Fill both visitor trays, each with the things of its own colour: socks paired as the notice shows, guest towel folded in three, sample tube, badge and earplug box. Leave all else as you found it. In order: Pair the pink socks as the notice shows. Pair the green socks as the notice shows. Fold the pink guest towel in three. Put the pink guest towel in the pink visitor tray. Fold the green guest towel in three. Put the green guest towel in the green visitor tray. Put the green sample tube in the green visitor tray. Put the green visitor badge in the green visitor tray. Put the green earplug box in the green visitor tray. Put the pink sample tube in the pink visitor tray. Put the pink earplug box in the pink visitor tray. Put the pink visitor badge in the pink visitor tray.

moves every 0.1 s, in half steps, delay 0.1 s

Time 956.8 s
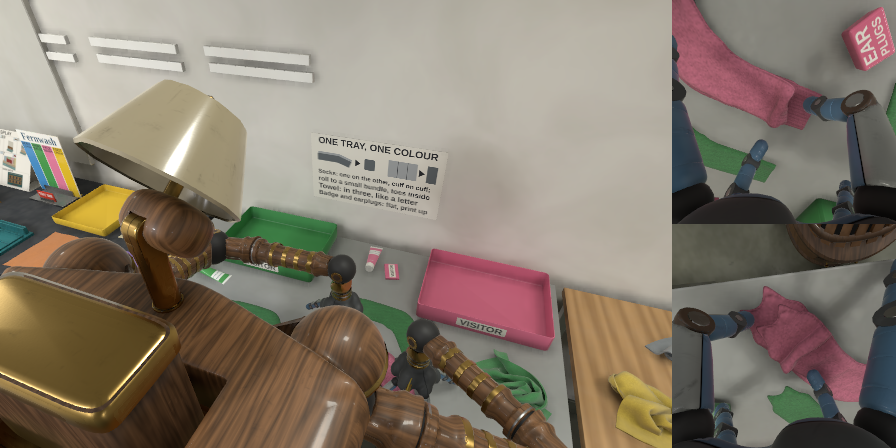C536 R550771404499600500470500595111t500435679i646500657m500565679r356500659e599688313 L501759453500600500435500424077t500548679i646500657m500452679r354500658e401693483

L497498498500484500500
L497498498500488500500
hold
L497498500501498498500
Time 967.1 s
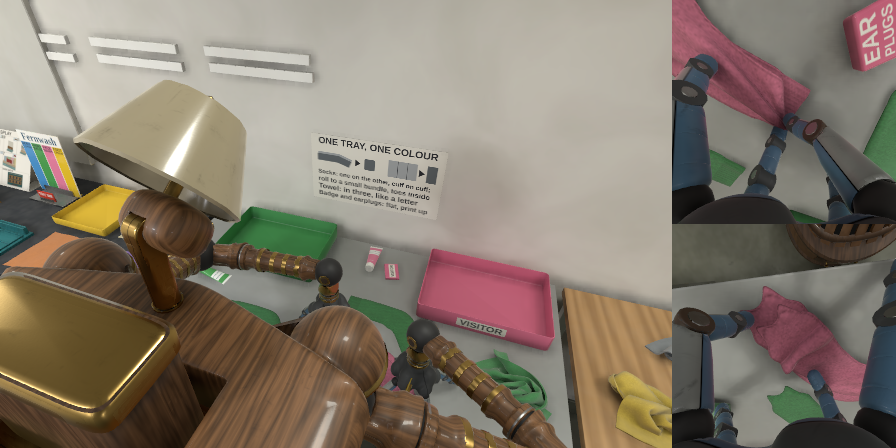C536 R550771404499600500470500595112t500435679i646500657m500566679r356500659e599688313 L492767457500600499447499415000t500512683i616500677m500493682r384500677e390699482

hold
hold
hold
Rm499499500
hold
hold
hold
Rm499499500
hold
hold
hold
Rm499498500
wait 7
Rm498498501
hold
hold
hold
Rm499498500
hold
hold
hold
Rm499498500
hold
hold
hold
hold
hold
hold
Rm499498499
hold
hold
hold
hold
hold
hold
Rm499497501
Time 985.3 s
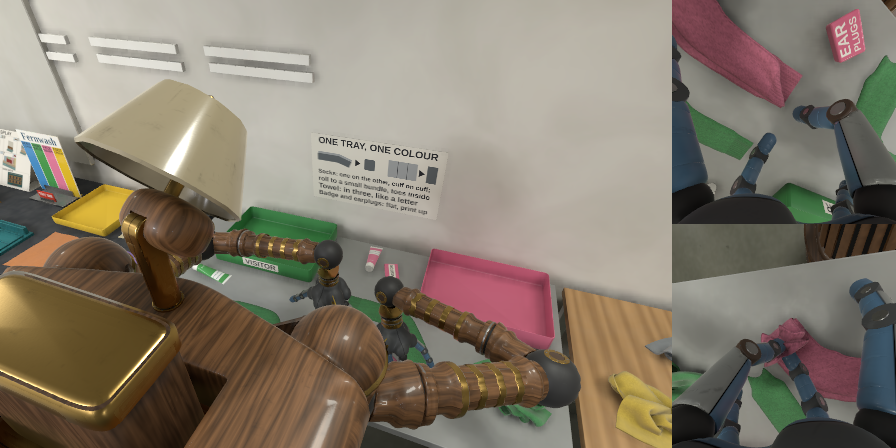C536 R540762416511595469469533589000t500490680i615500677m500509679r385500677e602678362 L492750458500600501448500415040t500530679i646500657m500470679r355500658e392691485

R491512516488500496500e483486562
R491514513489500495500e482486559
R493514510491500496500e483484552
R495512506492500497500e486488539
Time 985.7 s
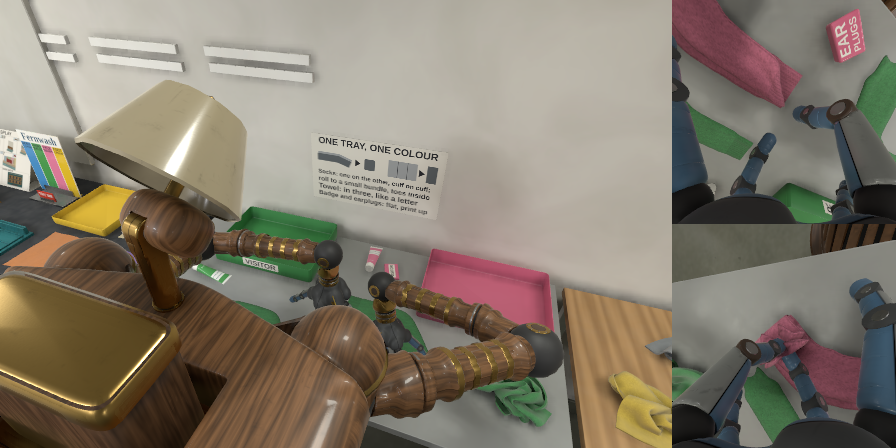C536 R539765419514591460471542586000t500490680i615500677m500509679r385500677e599674376 L492750458500600501448500415040t500530679i646500657m500470679r355500658e392691485

R496508505494500498500e488500526
R498504503
R499502502498500499500 Li504502496
R498500499 L498496496500502497500i505502495
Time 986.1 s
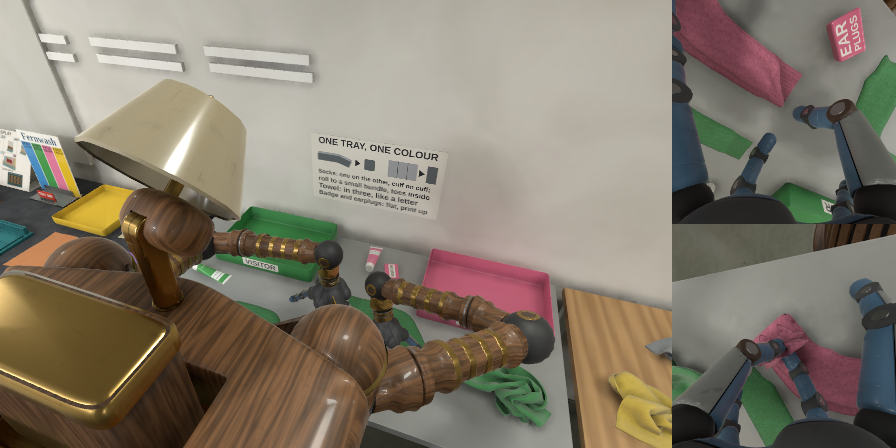C536 R538767421515589457471546584000t500490680i615500677m500509679r385500677e597672380 L492750458499600501448500415040t500530679i642499661m500470679r355500658e392691485

Li506502495
Li507502494
R498498499500500500500 Li507502494
Li505503495
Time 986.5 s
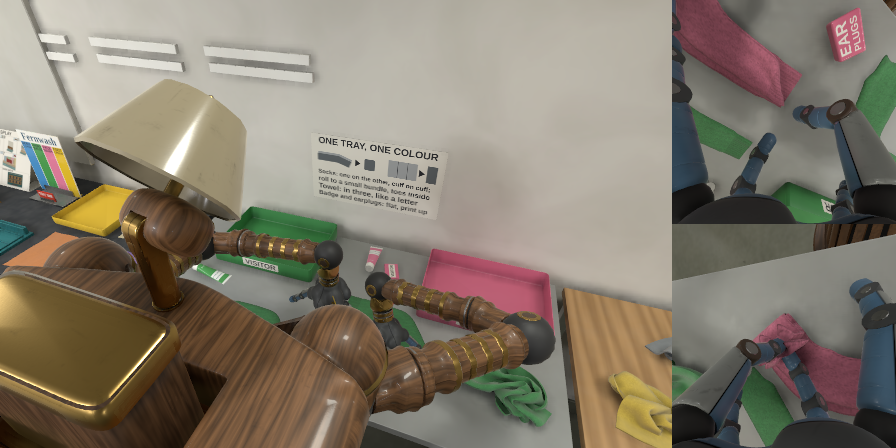C536 R538767421515589457470546584000t500490680i615500677m500509679r385500677e597672380 L491750458499600501448501415040t500530679i644499660m500470679r355500658e392691485

Li502502498
Li502502498
R498498499500500500500 Li502502498
hold
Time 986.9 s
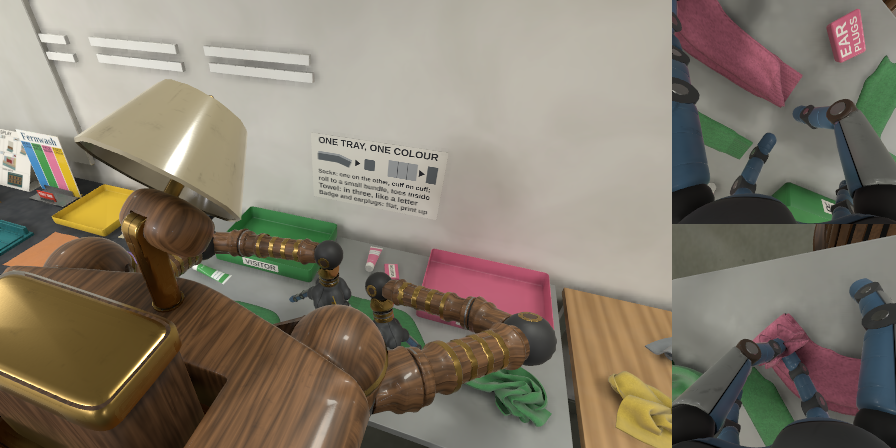C536 R539767421515589458470545584000t500490680i615500677m500509679r385500677e598672380 L492750458500600501448501415040t500530679i644500660m500470679r355500658e392691485

hold
Li503501497
hold
Rt500515491i504500499m500480488r497500499 L494500501i504500496
Rt500504495i512500494m500493494r486500493 L488500503
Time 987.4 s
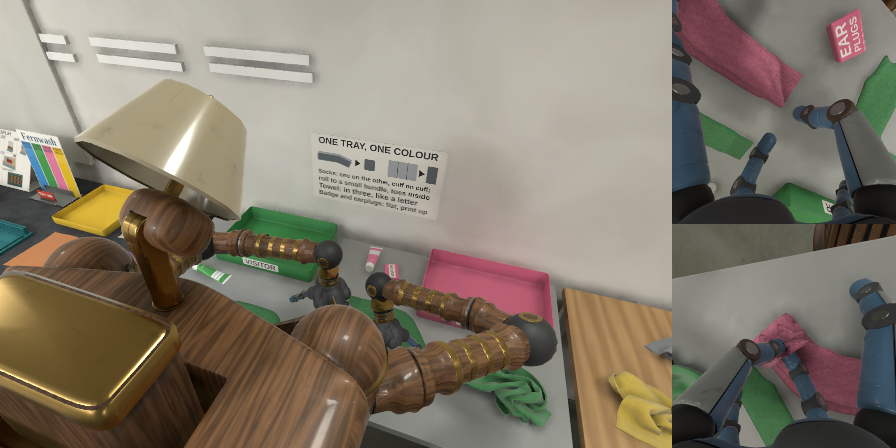C536 R539767421515590458469544584000t500490680i615500677m500509679r385500677e598672379 L492750458500600501448501415040t500530679i643501660m500470679r355500658e392691485

Rt500492498i522500488m500508499r480500489 L479498509i509500490
Rt500488499i521500486m500514500r478500487 L471498516i506499495
Rt500488500i516500489m500516501r482500487 L465498521i503499497
Rt500493501i512500490m500511502r487500490 L463498520i501499499
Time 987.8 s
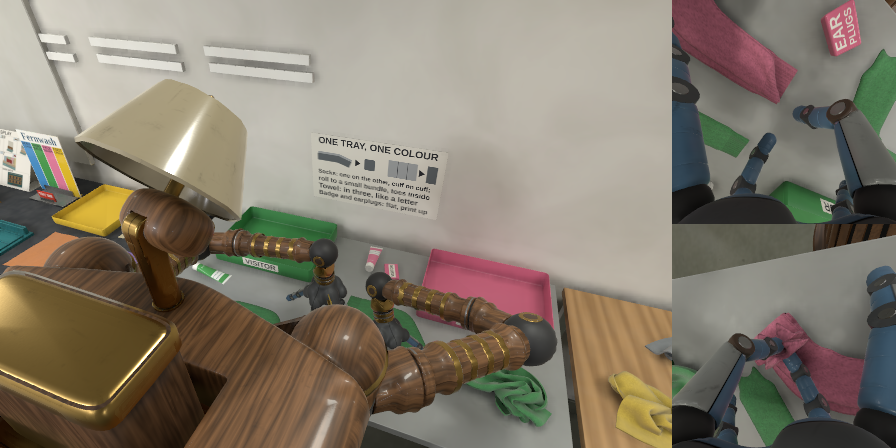C536 R539767421515589458470545584010t500484678i634500667m500514677r367500668e598672379 L488750460500600501447501415040t500530679i646501657m500470679r355500658e387691485

Rt500498500i507500495m500504501 L463500520i499500501
Ri505500496 L466500520i499500501e464494501
Rt500501500m500499500 L471498516
L479498512
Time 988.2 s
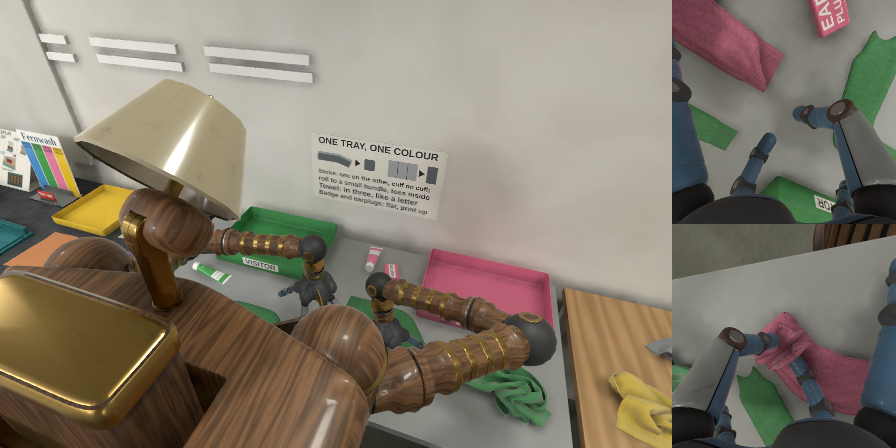C536 R539767421515589458470545584027t500477679i645500658m500524679r354500657e598672379 L480750465501600501447501415040t500530679i647500657m500470679r355500658e379691485

L486498505
hold
hold
hold
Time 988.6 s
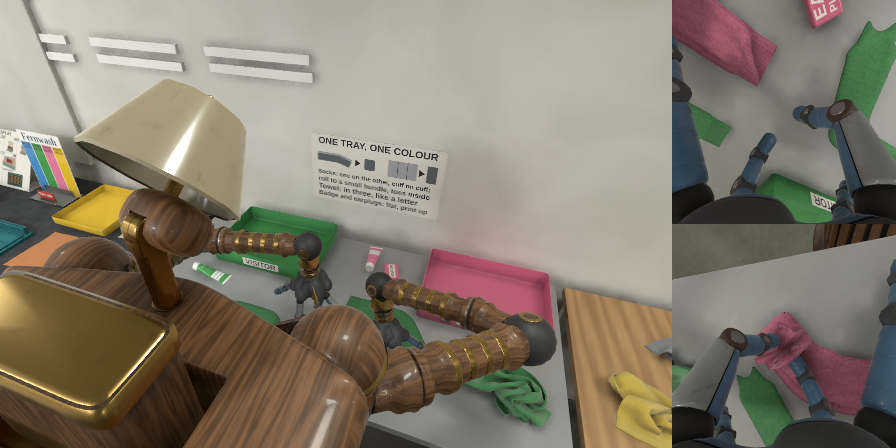C536 R539767421515589458470545584026t500477679i646500657m500523679r354500657e598672379 L478750467500600501447501415040t500530679i646500658m500470679r355500658e375691485

hold
R495496504498502499500 L499492504500506500500t500506500m500494500
R494494508495502496500 L501484513500514500500t500511500m500489500
R495492511 L500478520500522500500
R493488513501500498500 L501474523500528500500
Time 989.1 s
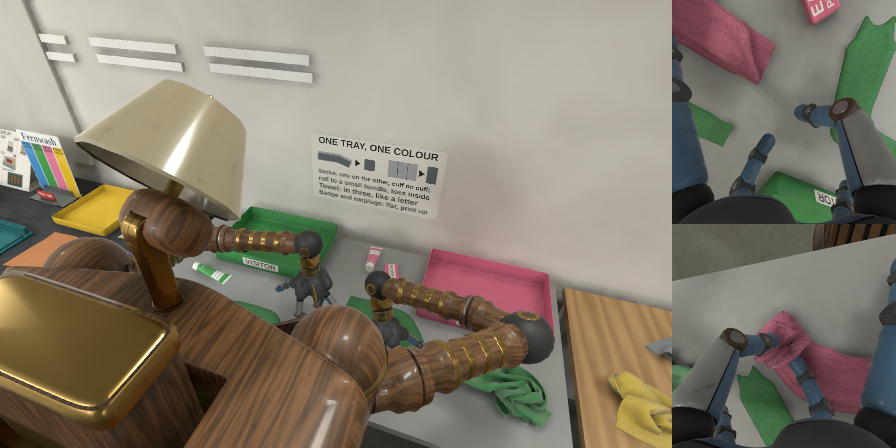C536 R538766421515589456471547584026t500477679i646500657m500523679r354500657e597672381 L478748469500600501443501418050t500535679i646500658m500466679r355500658e376689486

R492486511 L503468527500532500500
R493486510503500500500 L503464530500534500500e505464511
R494486508506500502500 L503464530500534500500e505462511
R494486508508500503500 L503466530500534500500e506466509
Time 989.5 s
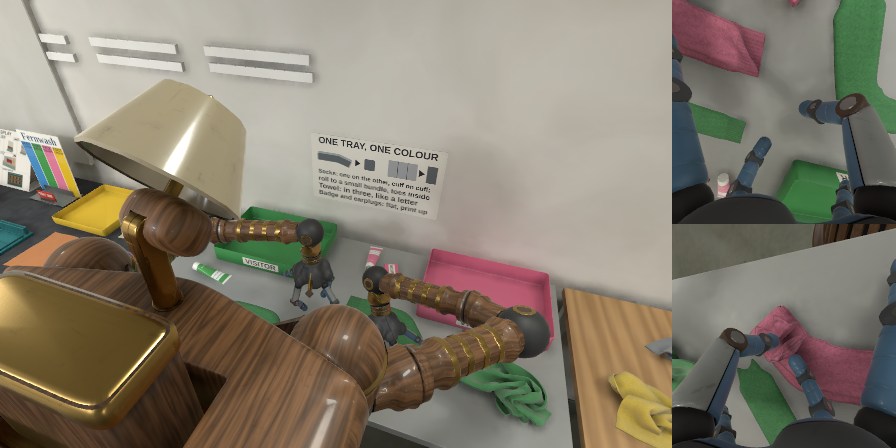C536 R537764424516589457471546584026t500477679i646500657m500523679r354500657e596671384 L479742475500600500425500434062t500541679i646500658m500459679r355500658e376682488

R496486505508500503500 L503466530500534500500e504470508
R497484500508500503500 L503468527500534500500e505474506
R497484498509500501500 L502474521500534500500e506478505
R498486496509502501500 L502482514500534500500e505484504
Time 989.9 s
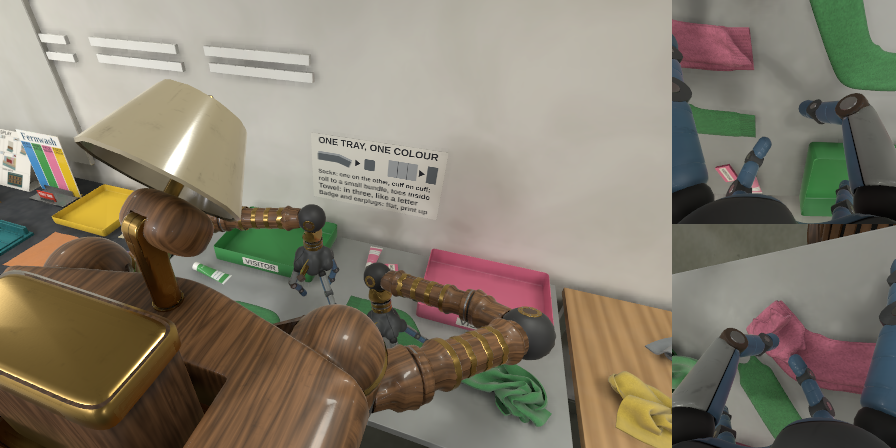C536 R536761426514592462470540587026t500477679i646500657m500523679r354500657e598670381 L480735482500600500410500457062t500541679i646500658m500459679r355500658e377675490

R500486493508502503500 L503484512500534500500e508486503
R500486493508500503500 L505484514500534500500e508486503
R500488493508500503500 L506486512501534498500e508484503
R500490493508500503500 L507486510501534498500
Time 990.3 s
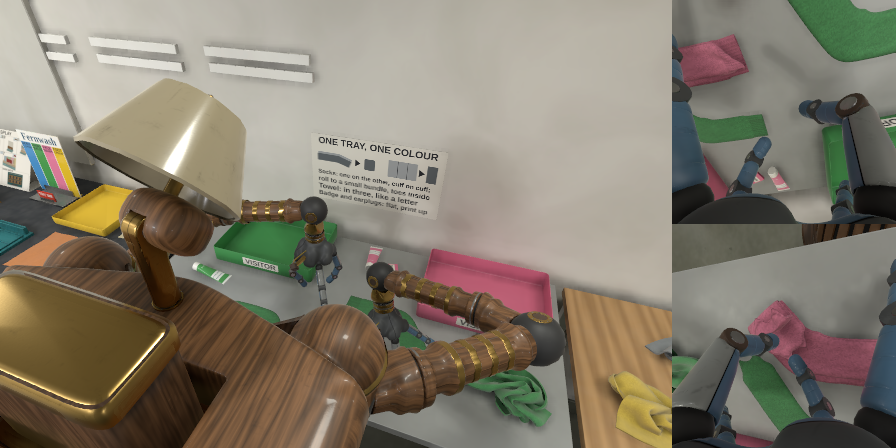C536 R537758425512594468470534589026t500477679i646500657m500523679r354500657e600668376 L481731485500600500402500482062t500541679i646500658m500459679r355500658e378671490

R500490493508500503500 L506486512500532500500
R500490493508500503500 L506488512502532501500
R500492493508500503500 L510488510502534501500
R500492493509500501500 L513488509500534500500
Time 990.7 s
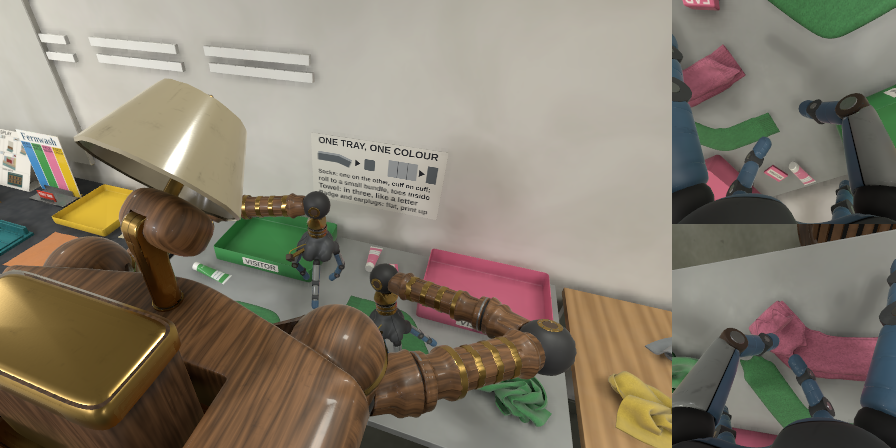C536 R537756424509596474469528591026t500477679i646500657m500523679r354500657e602667370 L483729488500600500400500509062t500541679i646500658m500459679r355500658e380668491

R500492493509500501500 L513490509500534500500
R500492493508500503500 L512492511501534498500e513486502
R500494493508500503500 L510492510501534498500
R499494492508500503500 L508492506500534500500
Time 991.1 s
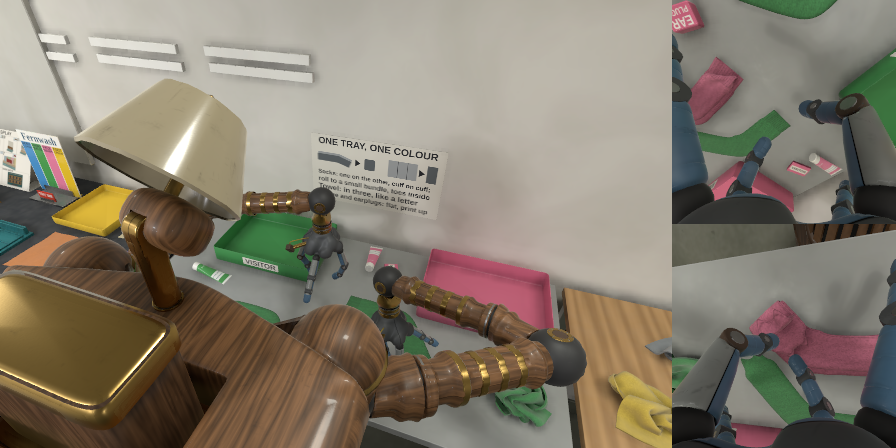C536 R538755423508598480469522593026t500477679i646500657m500523679r354500657e604667364 L487727490500600500406500535062t500541679i646500658m500459679r355500658e383665491

R499494492506500502500 L509494504500534500500
R500496493506500502500 L511494505501534498500
R500496493508500503500 L510494507501534498500
R500496490508500503500 L508494506500534500500
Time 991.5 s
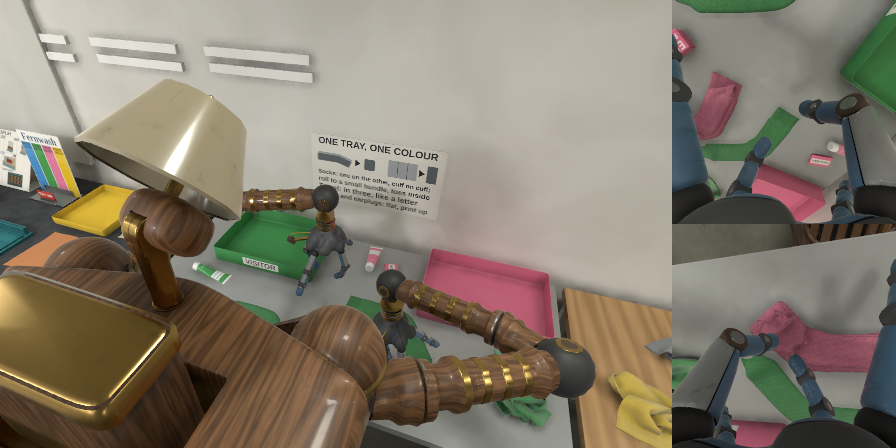C536 R538754422506599485468516594026t500477679i646500657m500523679r354500657e605667358 L490725492500600500419500559062t500541679i646500658m500459679r355500658e386664492

R500496490509500501500 L508494506500534500500e514490501
R500496490509500501500 L508494506500534500500e514488501
R501498491508500503500 L508492506500534500500e517492500
R500498490508500503500 L509494504501534498500e510494500
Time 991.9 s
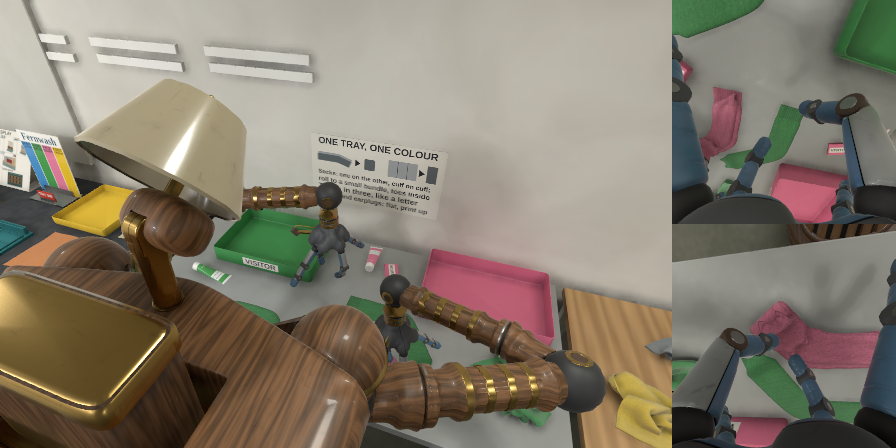C536 R538754420504600492468509594026t500477679i646500657m500523679r354500657e606668351 L492724494499600500438500579062t500541679i646500658m500459679r355500658e388662492

R501498491508500503500 L508494506501534498500
R500498490508500503500 L508494506500534500500
R500500490508500503500 L508494506500534500500
R501500491509500501500 L511494505501534498500
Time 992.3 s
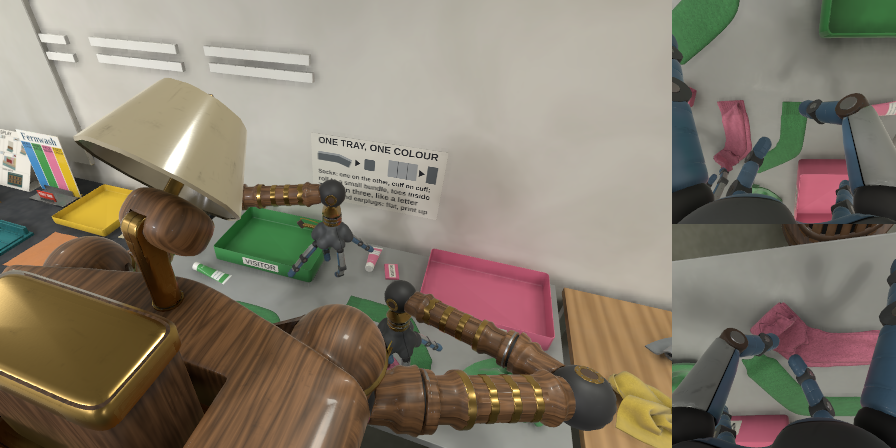C536 R539754418502600497468503595026t500477679i646500657m500523679r354500657e607669344 L495723495500600500462500592062t500541679i646500658m500459679r355500658e391660492

R501500491509500501500 L511492505501534498500
R500500490508500503500 L508492506500532500500
R500500490508500503500 L508494506500532500500e513492499
R500500490508500503500 L508494506501534498500e517490500
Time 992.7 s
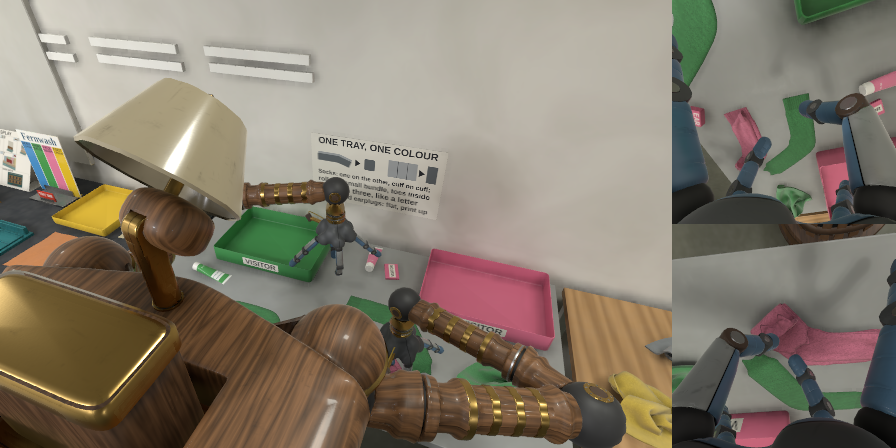C536 R539754417500600503468497595026t500477679i646500657m500523679r354500657e607670336 L497722497500600500487500599062t500541679i646500658m500459679r355500658e393660491

R500500490508500503500 L508494506501534498500e513492499
R503500490509500501500 L508494506500534500500
R501500491509500501500 L508494506500534500500
R500500490508500503500 L508494506500534500500
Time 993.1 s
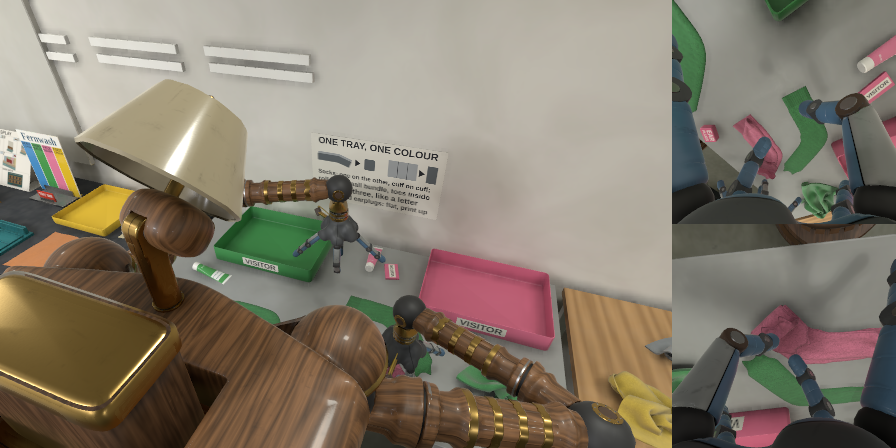C536 R540754415498600510468490594026t500477679i646500657m500523679r354500657e606671328 L500721498500600500514500599062t500541679i646500658m500459679r355500658e396657491

R500500490508500503500 L508492506501534498500
R500500490508500503500 L509492504501534498500
R500500490508500503500 L508494506500534500500
R501500491508500503500 L508494506500534500500e521492498
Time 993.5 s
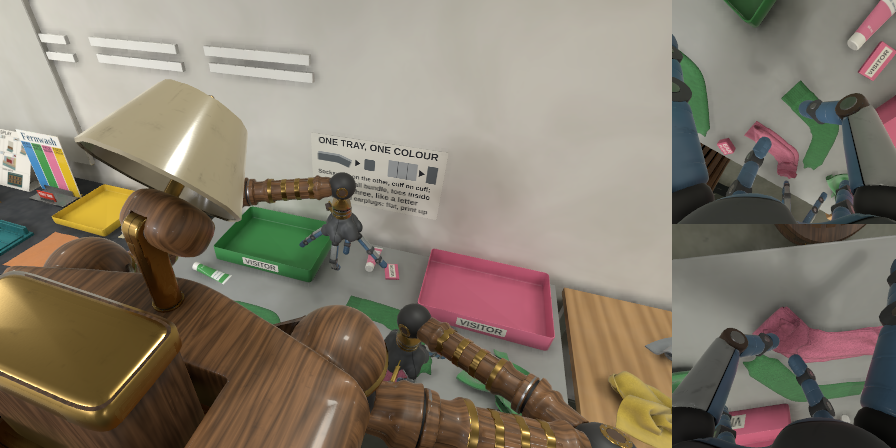C536 R541755413496599515468484593026t500477679i646500657m500523679r354500657e605673319 L503720500500600500540500591062t500541679i646500658m500459679r355500658e398657491

R501500491508500503500 L508494506501530498500e516488499
R500500493506500502500 L506496505501524498500
R499500494504500501500 L503496502500518500500
R499498494504500501500 L502496501500512500500
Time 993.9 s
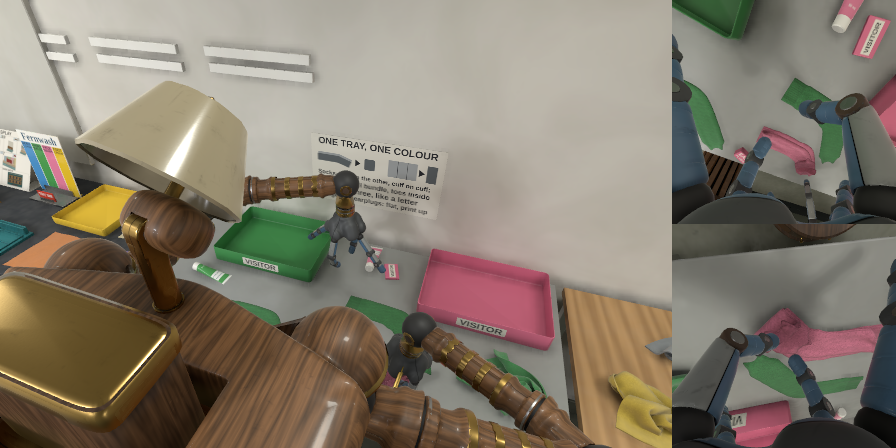C536 R541755412494598521468478592026t500477679i646500657m500523679r354500657e603674311 L505719501500600500561500580062t500541679i646500658m500459679r355500658e401655491

L500498500501506498500
hold
L496498499500500500500
hold
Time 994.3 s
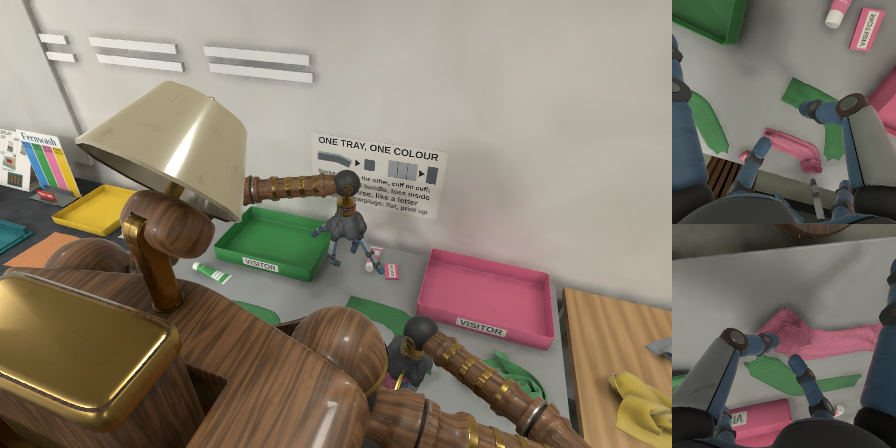C536 R541755412493597523469476592026t500477679i646500657m500523679r354500657e602675309 L506719502500600500565500576062t500541679i646500658m500459679r355500658e401655491

R498500499t500497500m500503500
R498504499t500491500m500508500
R500508497498502499500m500509500
R502512497498504499500e500500510
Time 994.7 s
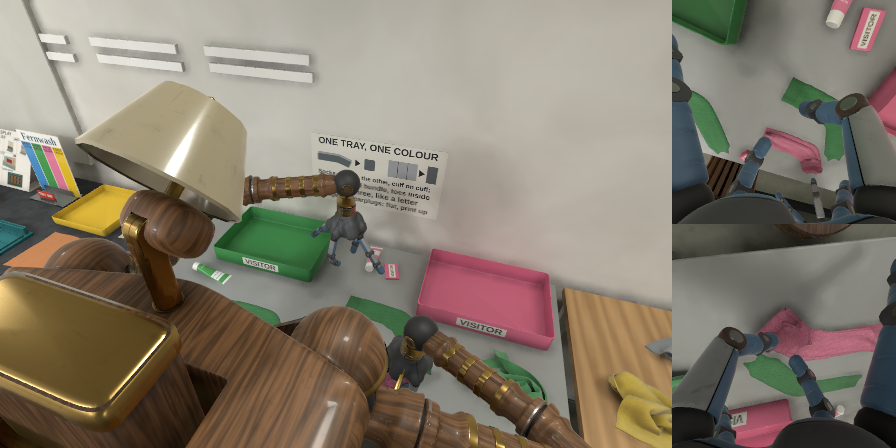C536 R541756412493597522469476592031t500474679i646500657m500525679r354500657e602675309 L505719502500600500565500576062t500541679i646500658m500459679r355500658e402655491

R502516497498504499500e499506504
R504520495498504499500e498510503
R504520495497504500500e499512502
R502520497e499510502
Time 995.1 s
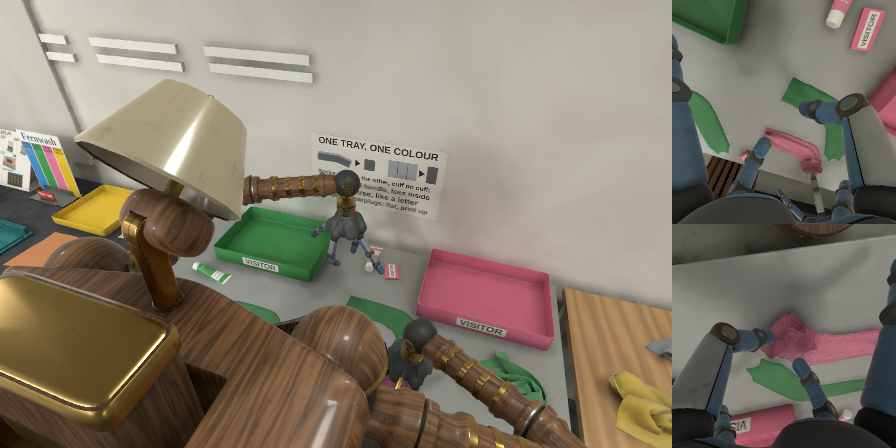C536 R542760411494598521471478593044t500469679i646500657m500532679r354500657e602676309 L505719502500600500565500576062t500541679i646500658m500459679r355500658e401655491

R502522497498504499500e498514503
R502522497
R500520497
R498518499500502500500
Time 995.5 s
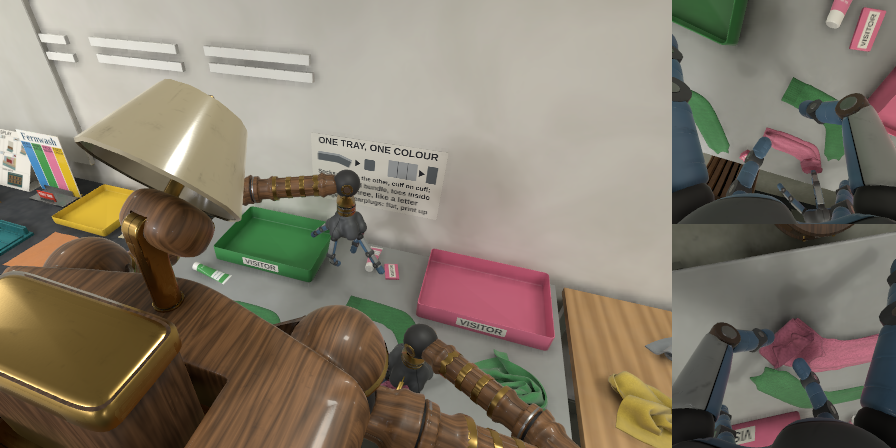C536 R544765410495598520474479594044t500468679i646500657m500532679r354500657e601679309 L505719502500600500565500576062t500541679i646500658m500459679r355500658e401655491

R497516500
R497512500
R497508500
hold
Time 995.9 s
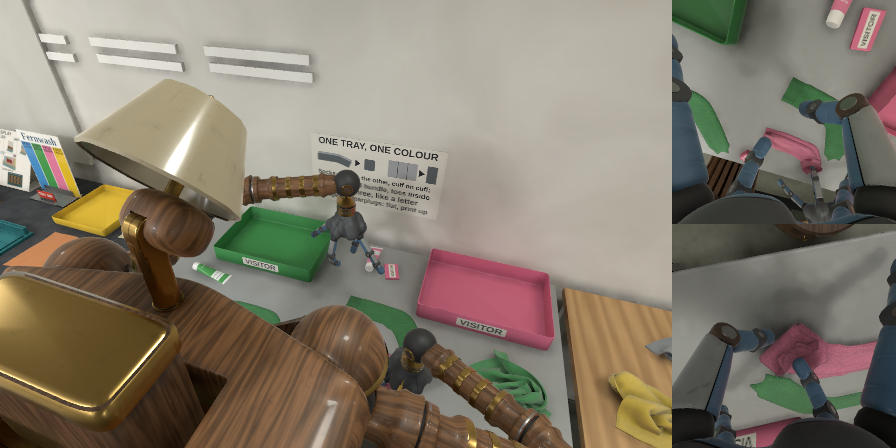C536 R544769410495598520474479594044t500468679i646500657m500532679r354500657e600682309 L505719502500600500565500576062t500541679i646500658m500459679r355500658e401655491

hold
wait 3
R498500499
R498502499
R496502499
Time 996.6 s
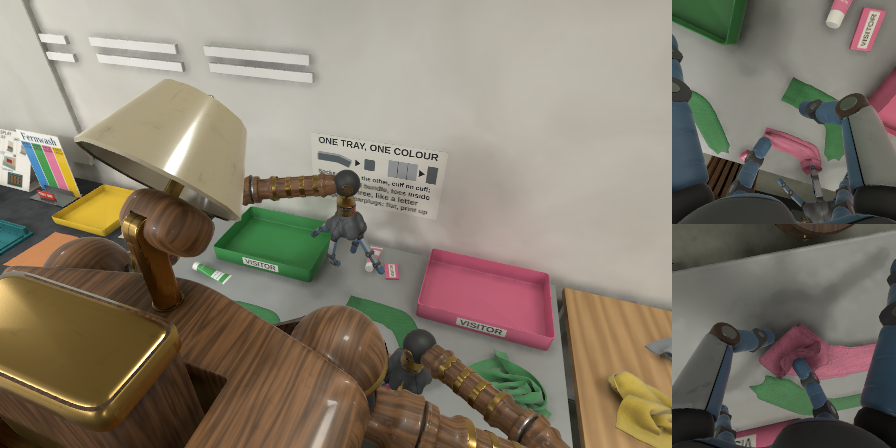C536 R544769411495598520474479594044t500468679i646500657m500532679r354500657e600682309 L505719502500600500565500576062t500541679i646500658m500459679r355500658e401655491

R496502499
R498502499
R498502499
hold
Rt500498501
R499502502
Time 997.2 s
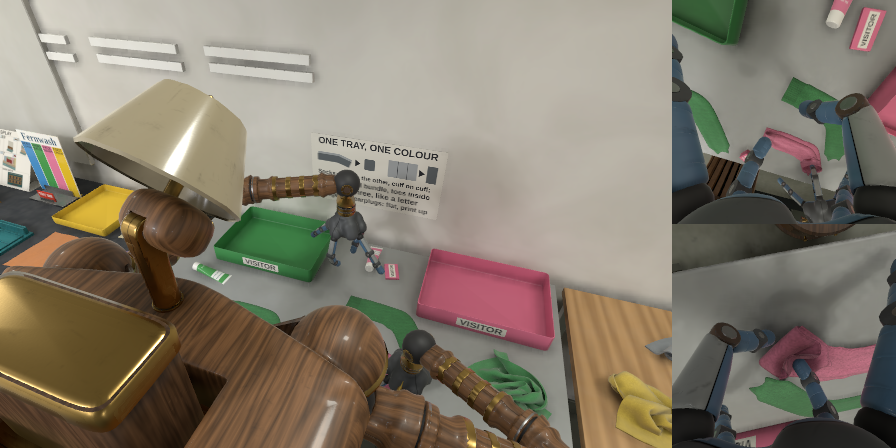C536 R543770410495598520474480595043t500470678i646500657m500532679r354500657e600682309 L505719502500600500565500576062t500541679i646500658m500459679r355500658e402655491

hold
Rt500497501
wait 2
Rt500497502
hold
Rt500496502
R498502499
hold
R497502500t500503501m500495500
Rt500504500
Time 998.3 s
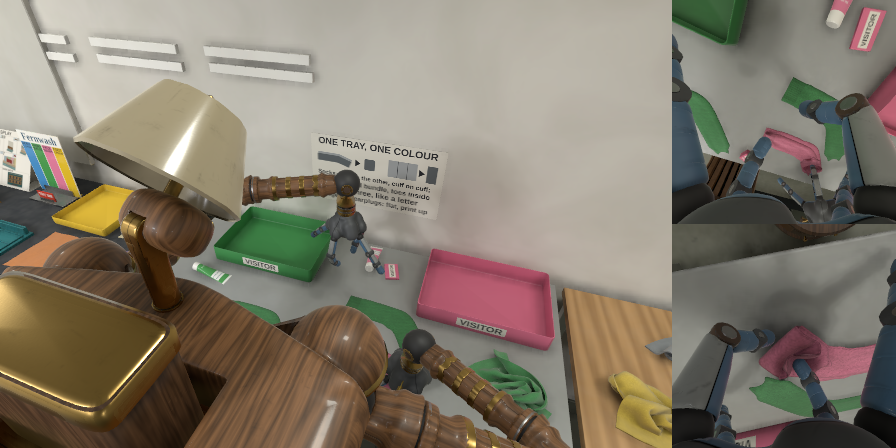C536 R543770411495598519474480595043t500469678i646500657m500532679r354500657e600682309 L505719502500600500565500576062t500541679i646500658m500459679r355500658e402655491

R498502503
Rt500505500m500495500
R496500502m500495500
R496500502t500503501m500495500
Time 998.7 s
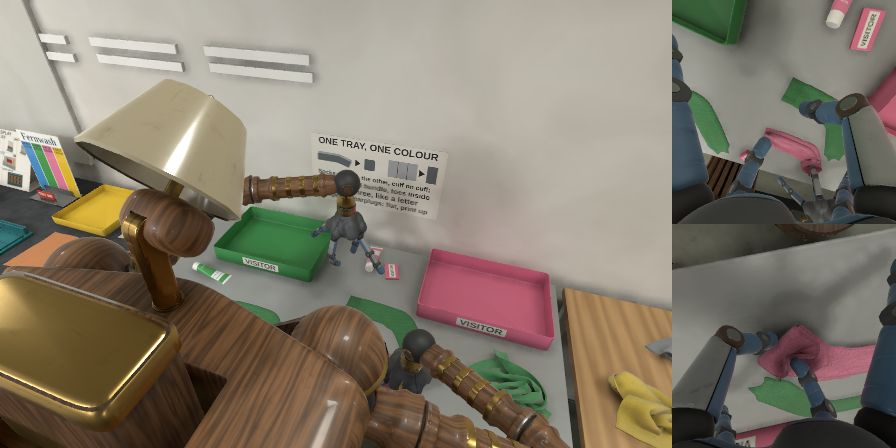C536 R543770411495598520474480595031t500475678i646500657m500527679r354500657e600683310 L505719502500600500565500576062t500541679i646500658m500459679r355500658e402655491

R496500502t500504501m500494500
R498500503t500504501m500494500
R496502505t500505500m500494500
Rt500505500m500494500
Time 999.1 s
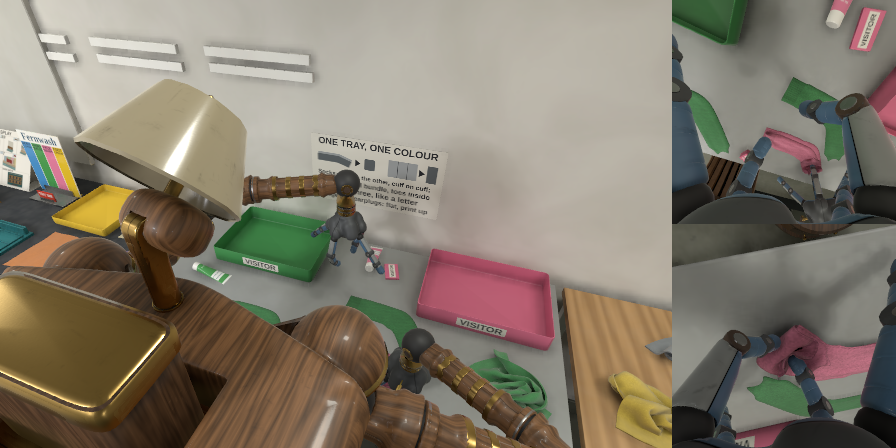C536 R543770412495598520474480594020t500481679i646500657m500521680r354500657e600683310 L505719502500600500565500576062t500541679i646500658m500459679r355500658e401655491

R496500502t500505500m500493499
R496500502t500505500m500493499
R496502502t500506500m500493499
R498502503t500506500m500493499
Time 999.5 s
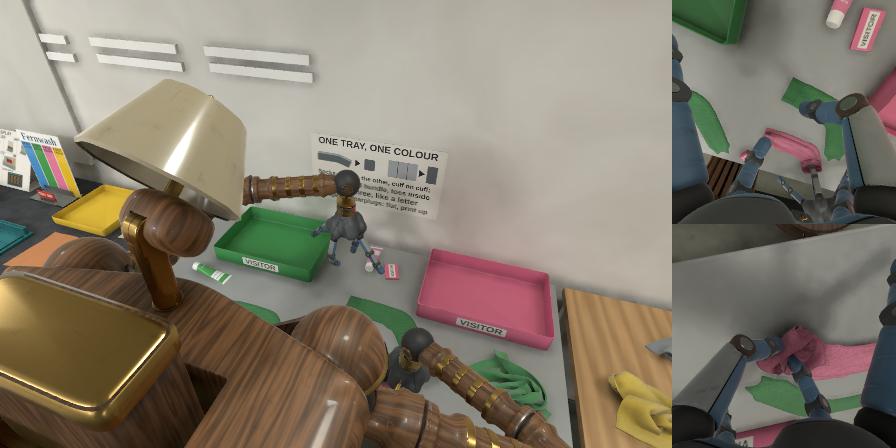C536 R543771413495598520474479594010t500486679i646500657m500516680r354500657e600684311 L505719502500600500565500576062t500541679i646500658m500459679r355500658e402655491

R498504503t500506500m501498499
Rt500505497m500492496
R497502500t500510494i495500504m500483491r503500503
Rt500515491i492500506m500475486r507500506
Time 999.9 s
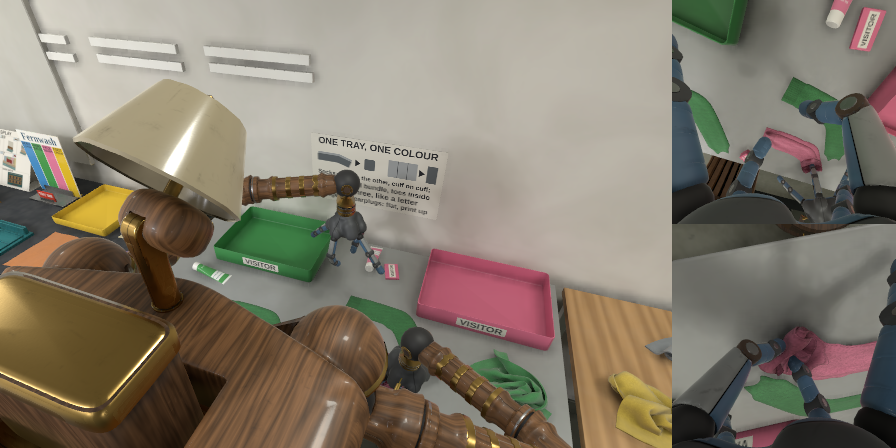C536 R543771413495598520474479594006t500489680i646500657m500516681r354500657e600684312 L505719502500600500565500576062t500541679i646500658m500459679r354500658e402655491

R497502500t500517490i492500506m500473484r509500507
Ri492500506r508500507
Ri492500506r508500506
Ri492500505r508500506
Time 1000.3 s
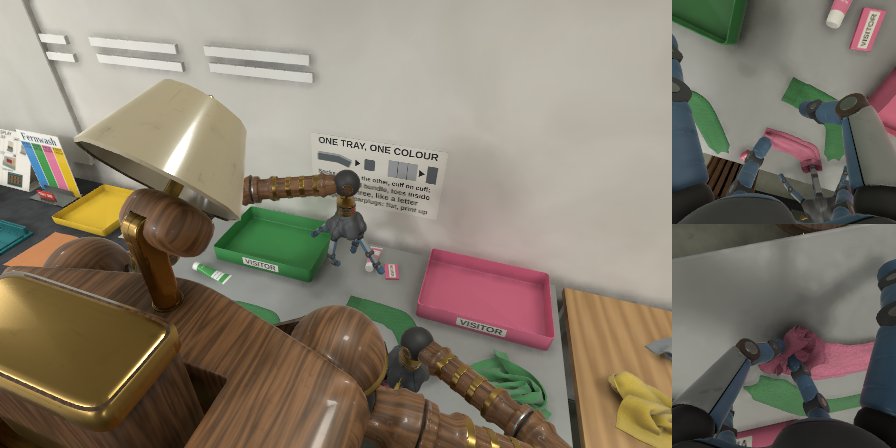C536 R543771414495598520474479594004t500490680i637500665m500514680r363500665e600684312 L505719502500600500565500576062t500541679i646500658m500459679r355500658e402655491

Ri492500505r508500506
Ri492500505r508500505
Ri493500504r505500503
Ri493500504r501500501
